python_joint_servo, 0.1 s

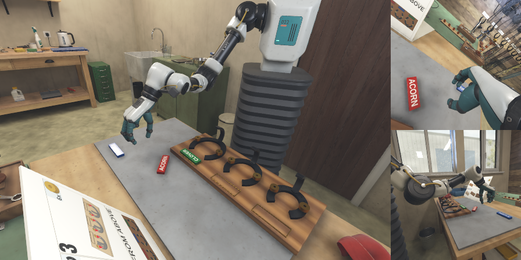R joints 24 25 80 6 -72 30, 544 -466 94, 0 1 -100, 83 -56 -1, 39, tips 15 20 124, 24 74 126, 6 74 125, -10 40 66, -22 39 60. Torso joints 442. Base. Camera 1031 -159 447, -85 -20 -50, -25 97 5
arm.servo_j([0.422, 0.445, 1.389, 0.107, -1.263, 0.528])
arm.gripper.move(0.039)
arm.move_thumb(0.015, 0.020, 0.124)
arm.move_index(0.024, 0.074, 0.126)
arm.move_middle(0.006, 0.074, 0.125)
arm.move_ring(-0.010, 0.040, 0.066)
arm.move_little(-0.022, 0.039, 0.060)
torso.move(0.442)
base.move(0.000, 0.000, 0.000)

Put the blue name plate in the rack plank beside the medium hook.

arm.servo_j([0.488, 0.541, 1.208, 0.209, -1.151, 0.457])
arm.move_middle(0.006, 0.074, 0.126)
arm.move_little(-0.021, 0.039, 0.059)
